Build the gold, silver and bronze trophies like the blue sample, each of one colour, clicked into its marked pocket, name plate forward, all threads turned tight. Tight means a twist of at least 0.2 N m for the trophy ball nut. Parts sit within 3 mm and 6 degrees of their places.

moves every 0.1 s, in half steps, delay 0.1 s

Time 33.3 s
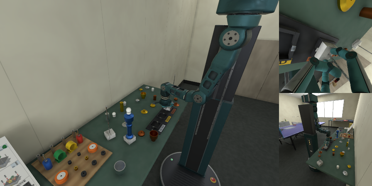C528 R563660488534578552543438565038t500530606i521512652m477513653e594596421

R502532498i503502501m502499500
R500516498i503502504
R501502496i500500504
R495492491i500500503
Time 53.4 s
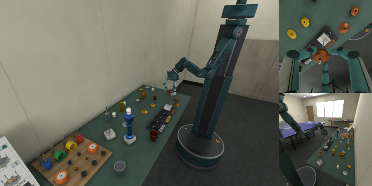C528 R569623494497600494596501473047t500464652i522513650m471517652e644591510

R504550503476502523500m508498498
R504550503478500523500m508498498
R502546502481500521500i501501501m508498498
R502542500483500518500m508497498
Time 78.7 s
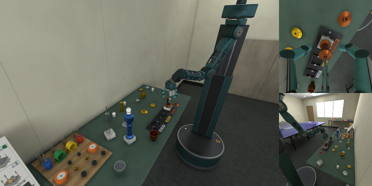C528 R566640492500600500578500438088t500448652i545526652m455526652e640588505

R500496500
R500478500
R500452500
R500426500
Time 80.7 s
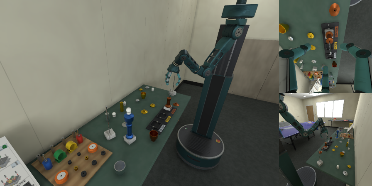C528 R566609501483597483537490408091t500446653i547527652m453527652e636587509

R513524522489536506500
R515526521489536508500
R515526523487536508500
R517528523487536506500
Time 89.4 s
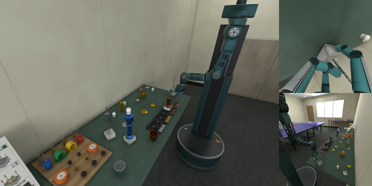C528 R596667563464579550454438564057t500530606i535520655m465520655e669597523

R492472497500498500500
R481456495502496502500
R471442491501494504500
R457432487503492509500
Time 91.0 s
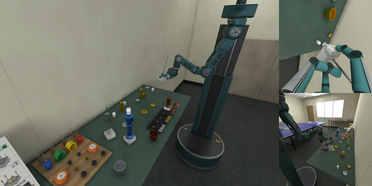C528 R560617550442569543454428552057t500530606i535520656m466520655e645591525

hold
R502498500
hold
hold
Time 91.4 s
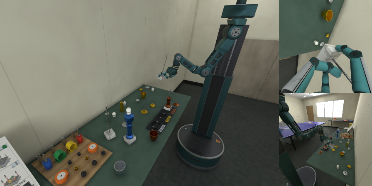C528 R559616550441568543454427551057t500530606i535520656m466520655e644591525

B506500500
B517500500
B530500501
B542500501
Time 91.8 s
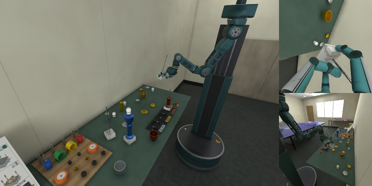C528 R558615549441568543454428551057t500530607i535520656m466520655e643591523

R496502489502500500500 B552500502
B559500502
B564500502
B567500502
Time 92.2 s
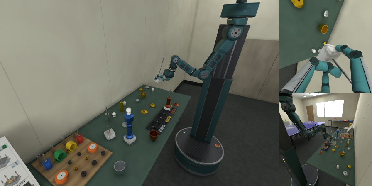C528 R547616530441568543454427551057t500530606i535520656m466520655e632591505

B567500502
B565500502
B560500501
B552500501
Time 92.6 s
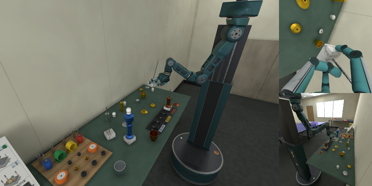C528 R532616506440568543454427550057t500530607i535520656m466520655e617591481

B543500501
B533500501
B520500501
B508500500
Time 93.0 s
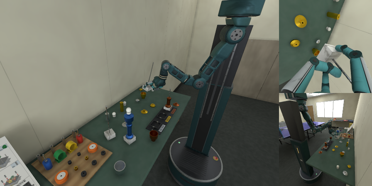C528 R521616489440568543453427550057t500530606i535520656m466520655e607591465

B501500496
B499500489
B499500481
B500500474
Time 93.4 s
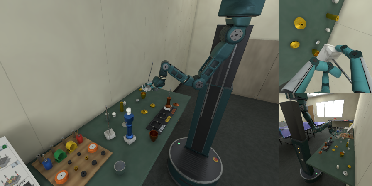C528 R521616489441568543454427551057t500530607i535520656m466520655e606591464

R498498498 B500500467
R500498500 B500500460
B500500454
B500500448
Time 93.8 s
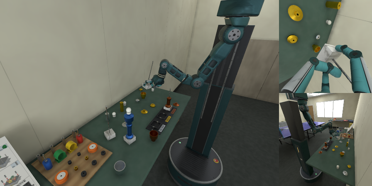C528 R522616501445568549459427555057t500530606i535520656m466520655e605591468

B500500443
B500500438
R500498500 B500500433
B500500428
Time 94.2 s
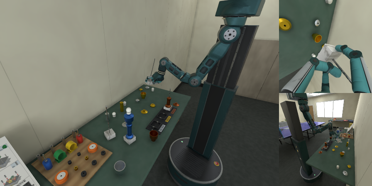C528 R528616521454568557468427561057t500530606i535520656m466520655e604591475

B500500424
B500500421
B500500418
B500500415
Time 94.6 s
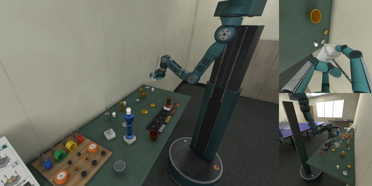C528 R541616547467568566482427566057t500530607i535520656m466520655e605591485

B500500413
B500500412
B500500412
B500500413
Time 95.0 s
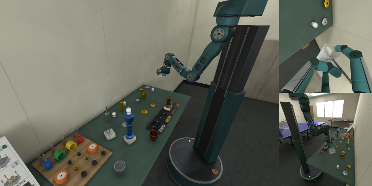C528 R565616574487568572501427569057t500530606i535520656m466520655e610591498

B500500413
B500500413
B500500415
B500500418
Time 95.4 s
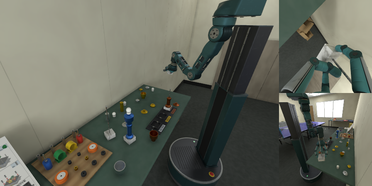C528 R588616590503568573516427567057t500530607i535520656m466520655e615591505

B500500422
B500500425
B500500429
B500500434
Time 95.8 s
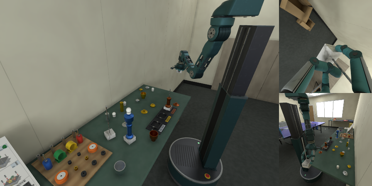C528 R616616601520568571531427561057t500530606i535520656m466520655e623591512

B500500440
B500500445
R498498498 B500500450
B500500457
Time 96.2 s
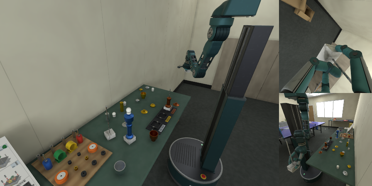C528 R639616605532568566542427555057t500530607i535520656m466520655e629591516

B500500464
B500500470
B500500477
B500500485
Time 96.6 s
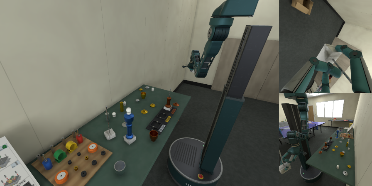C528 R653616605539568562548427549057t500530606i535520656m466520655e634591518

R496498499 B500500492
B504500497
B515500500
B531500501
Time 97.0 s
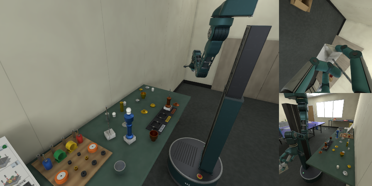C528 R657616605541568561549427548057t500530606i535520656m466520655e635591519

B546500501
B554500501
R489500504 B557500501
B553500501
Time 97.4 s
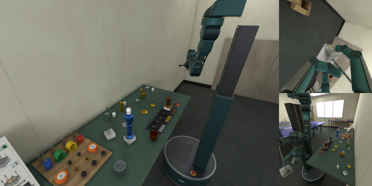C528 R642616613541568561549427548057t500530607i535520656m466520655e620591527

B544500501
B529500501
B512500500
hold
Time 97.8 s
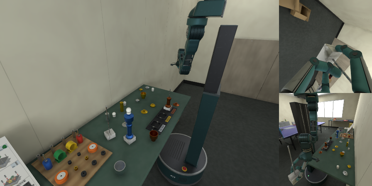C528 R625616624541568561549427548057t500530606i535520656m466520655e604591537

hold
hold
hold
hold
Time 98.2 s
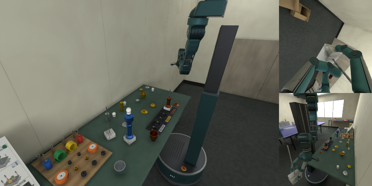C528 R626615623541568561549427548057t500530607i535520656m466520655e604591537

hold
hold
hold
hold
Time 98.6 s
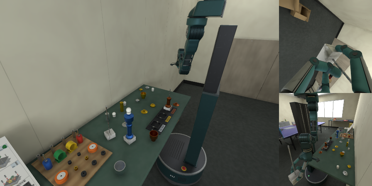C528 R625616623541568561549427548057t500530606i535520656m466520655e604591537

hold
R483504495500492498500
R463512488498484498500
R446520480496474497500
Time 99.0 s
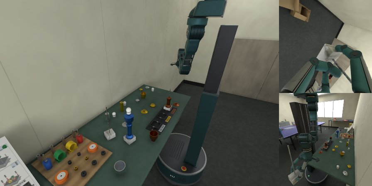C528 R624616623540568562548427549057t500530607i535520656m466520655e603592536

R435522476494468497500
R428526471494464497500
R425524472494462497500
R423526472494460497500
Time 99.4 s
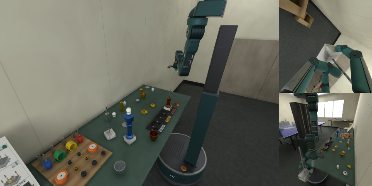C528 R611621618528569566534428561057t500530606i535520656m466520655e601594530

R425524472494460497500
R426524470494462497500
R426522468494462497500
R428522469494462497500
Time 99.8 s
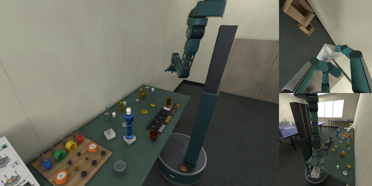C528 R595627613510572569514431571057t500530606i535520656m466520655e598595524

R428522469494462497500
R428522469492462499500
R430520469492462499500
R432518467494462499500
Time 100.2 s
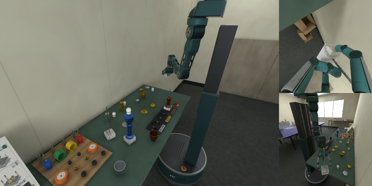C528 R579632606493575566492434575057t500530607i535520656m466520655e596596520

R433520465494460497500
R433518465494460499500
R433516465494462499500
R433516465496462499500
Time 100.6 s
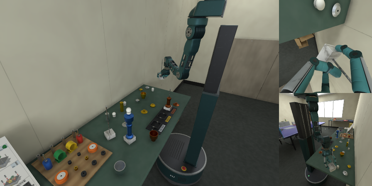C528 R564636599477578557470438572057t500530606i535520656m466520655e595596519

R433516465496462499500
R437516464494462499500
R437514462494462499500
R439512460496460501500
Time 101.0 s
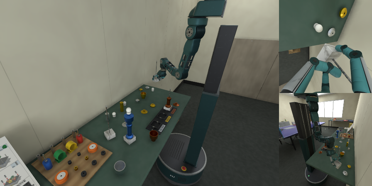C528 R550640591463581546450441564057t500530607i535520656m466520655e593596519

R440512458496460501500
R442512459496462501500
R442510459496462501500
R444506457496460501500
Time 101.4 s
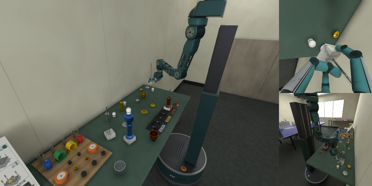C528 R536643583452582531434443549057t500530606i535520656m466520655e590596520

R446506455496460501500
R448504454496462501500
R449502452496462501500
R451500450498462502500
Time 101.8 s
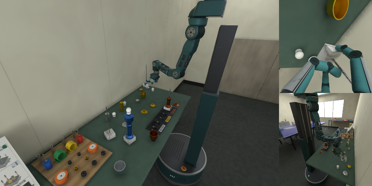C528 R525645573445583514423444531057t500530607i535520656m466520655e586595521

R455500449498462502500
R457498449498462502500
R460498447497460504500
R462496446497460504500
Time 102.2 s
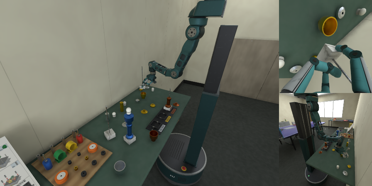C528 R515646562444583497418444509057t500530606i535520656m466520655e582594521

R464494444497462504500
R466494444497462504500
R471498441497462504500
R477500440499462504500
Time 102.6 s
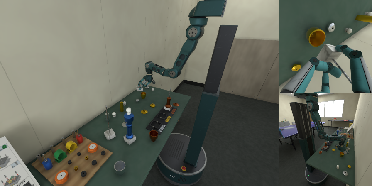C528 R507645549445581479419442487057t500530606i535520656m466520655e578593521

R483504441499462504500
R489510440498460502500
R495512439498460502500
R500512437498462502500
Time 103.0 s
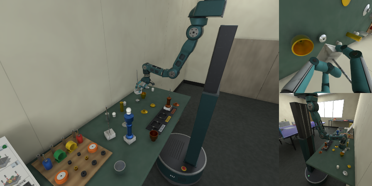C528 R503647536452580464427441465057t500530607i535520656m466520655e575593519

R504514436498462502500
R506514436498462502500
R506512436500462502500
R508510436498462502500
